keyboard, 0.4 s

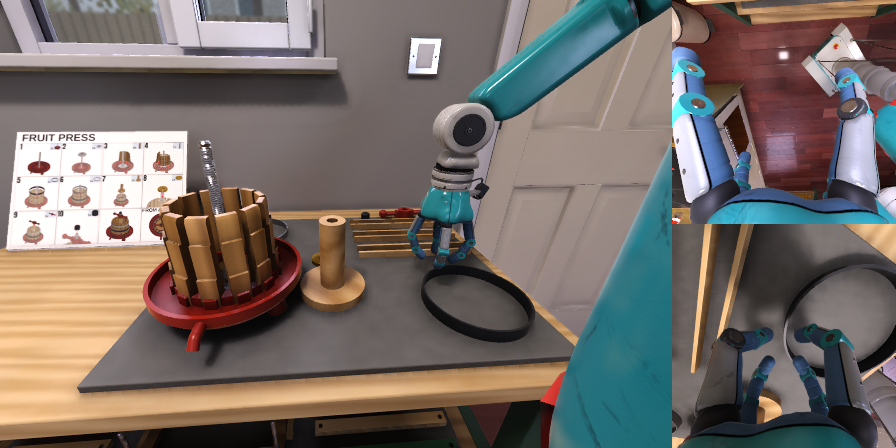R 182 237 396, 0 100 0, -26 0 -97, 36, tips 0 -25 123, 24 0 123, 0 24 123, -24 0 123. L -441 -106 -68, 0 100 0, 70 0 72, 126, tips 0 73 123, 94 0 110, 0 -73 123, -94 0 110. Base. Head -46 24. Camera 298, 0 41 91, 100 0 0

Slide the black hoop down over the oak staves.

R> d2 f18
